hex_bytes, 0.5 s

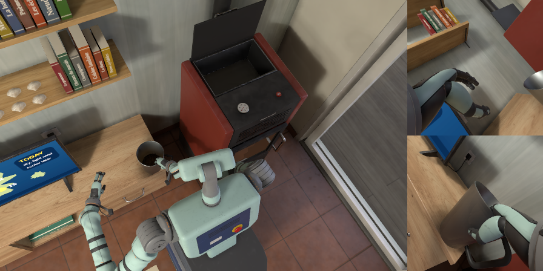R -108 1700 599, -16 98 14, -73 -21 65, 0, tips 14 38 101, 20 48 105, 4 46 103. L -353 1492 445, 10 73 67, 11 67 -74, 50, tips 12 -8 104, 20 -71 105, 5 -70 105. Camera 1810, 7 90 42, 100 -8 0

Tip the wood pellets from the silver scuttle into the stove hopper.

7F58236F97A37F87E2FFF81484F7B37F87CD7DE7FD7C67DE800800800800800800630800800800800800800800800800
